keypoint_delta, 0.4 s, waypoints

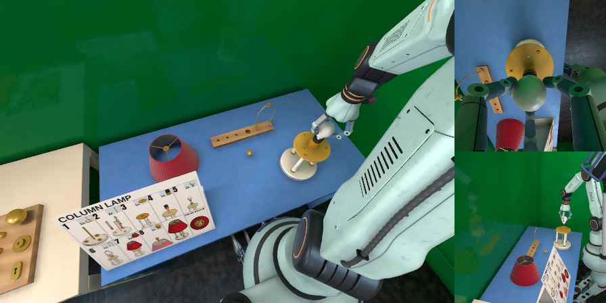R 342 505 372, 0 100 -1, -27 -1 -96, 49, tips 0 -33 146, 28 16 146, -28 16 146. Base. Head -18 61. Camera 793, 0 87 49, 100 0 0

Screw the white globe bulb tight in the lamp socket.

R500498500497501510503501490t500495500i504503501m496503500 B500500500 E501500
